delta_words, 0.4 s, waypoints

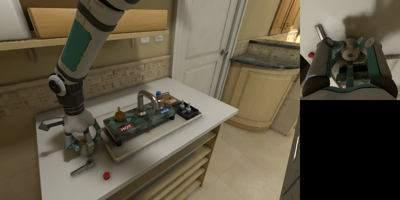R -244 426 402, 0 100 0, 44 0 90, 44, tips 0 -29 146, 29 -9 147, 18 25 146, -17 24 146, -28 -9 147. Base. Camera 469, 0 51 86, 100 0 0

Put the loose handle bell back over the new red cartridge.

R right 30 up 110 away 24 ccw 1 close 15t500510496i483506493m491487494r508487494l517505493
